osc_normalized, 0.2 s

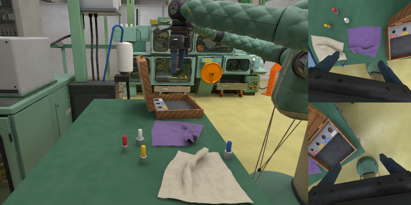R 740 21 298, 0 0 -100, 0 -100 0, 110. L 660 594 301, 0 0 -100, 0 -100 0, 110. Base. Camera 490 1383 414, 30 -90 -31, -95 -32 2

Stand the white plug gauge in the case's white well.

[-0.002, -0.003, -0.003, 0.000, 0.000, 0.000, -1.00, -0.002, -0.003, 0.000, 0.000, 0.000, 0.000, -1.00, 0.000, 0.000, 0.000]
